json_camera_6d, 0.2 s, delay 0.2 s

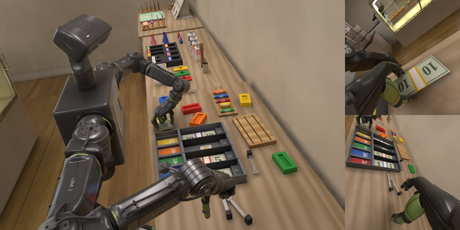R 119 243 838, 13 84 53, 53 -51 68, 77, tips 15 1 124, 24 92 126, 6 93 125, -10 41 66, -22 39 59. L -40 44 1485, 12 84 53, 97 -20 10, 59, tips 15 -9 125, 24 -83 126, 6 -83 125, -10 -42 56, -22 -41 51. Base. Camera 847, -12 -84 -53
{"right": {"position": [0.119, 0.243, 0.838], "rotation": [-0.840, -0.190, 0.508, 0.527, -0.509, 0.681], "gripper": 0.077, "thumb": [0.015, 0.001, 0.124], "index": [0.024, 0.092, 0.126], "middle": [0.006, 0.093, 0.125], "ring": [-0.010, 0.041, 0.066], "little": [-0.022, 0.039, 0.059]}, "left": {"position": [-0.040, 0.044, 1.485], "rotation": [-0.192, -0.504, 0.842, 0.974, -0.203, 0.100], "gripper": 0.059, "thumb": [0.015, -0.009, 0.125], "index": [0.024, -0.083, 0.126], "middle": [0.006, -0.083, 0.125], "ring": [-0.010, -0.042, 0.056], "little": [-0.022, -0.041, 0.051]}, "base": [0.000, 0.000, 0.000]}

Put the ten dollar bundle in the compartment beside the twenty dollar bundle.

{"right": {"position": [0.119, 0.243, 0.838], "rotation": [-0.840, -0.191, 0.508, 0.527, -0.510, 0.680], "gripper": 0.076, "thumb": [0.015, 0.001, 0.124], "index": [0.024, 0.092, 0.126], "middle": [0.006, 0.093, 0.125], "ring": [-0.010, 0.041, 0.066], "little": [-0.021, 0.039, 0.059]}, "left": {"position": [-0.044, 0.016, 1.468], "rotation": [-0.192, -0.505, 0.841, 0.974, -0.202, 0.101], "gripper": 0.044, "thumb": [0.020, -0.060, 0.109], "index": [0.022, -0.056, 0.121], "middle": [0.005, -0.059, 0.118], "ring": [-0.011, -0.042, 0.056], "little": [-0.021, -0.041, 0.051]}, "base": [0.000, 0.000, 0.000]}
